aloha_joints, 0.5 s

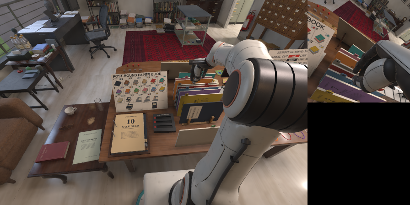R joints 21 9 103 12 36 -40, 665 -163 296, 5 2 -100, 100 -9 5, 4, tips 21 55 175, 30 80 177, 5 81 177, -18 83 173, -39 86 155. Torso joints 504. Base. Camera 20 150 802, 68 -5 -73, -8 -100 0
[0.368, 0.162, 1.795, 0.216, 0.636, -0.700, 0.03, 0.021, 0.055, 0.175, 0.030, 0.080, 0.177, 0.005, 0.081, 0.177, -0.018, 0.083, 0.173, -0.039, 0.086, 0.155, 0.504, 0.000, 0.000, 0.000]

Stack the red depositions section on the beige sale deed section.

[0.500, 0.349, 1.667, 0.666, 0.670, -1.340, 0.07, 0.021, 0.051, 0.177, 0.030, 0.081, 0.178, 0.005, 0.081, 0.177, -0.018, 0.083, 0.173, -0.039, 0.086, 0.155, 0.504, 0.000, 0.000, 0.000]
